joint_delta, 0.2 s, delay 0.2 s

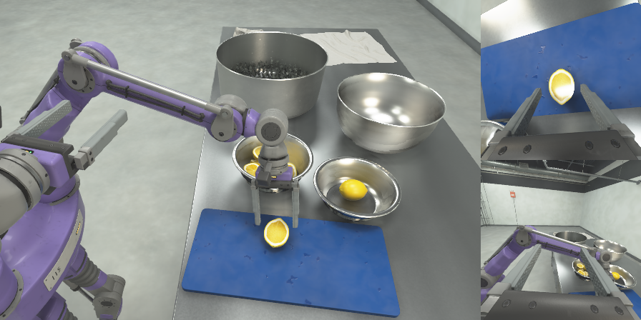R joints 33 -14 88 87 111 87, 332 -123 1354, 20 98 -7, 98 -20 -4, 80. L joints -10 40 102 18 78 85, 638 -8 974, 9 -33 -94, -97 18 -15, 80. Torso joints 331. Camera 559 -545 1639, -1 75 -66, 100 2 1

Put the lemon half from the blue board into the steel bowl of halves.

L493530544498498507500
